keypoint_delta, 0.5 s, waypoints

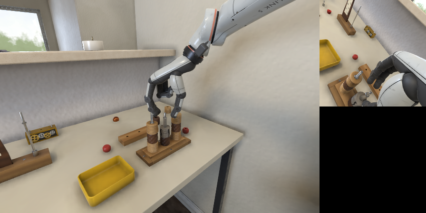R 17 206 489, 0 100 0, -93 0 37, 43, tips 21 36 176, 33 100 177, 9 99 177, -14 57 93, -30 55 84. Base. Camera 360, 0 36 93, 100 1 0

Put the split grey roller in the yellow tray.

R501559500504500500495500504t500497500i500500501m500501501r500500500l500500499 B500500500
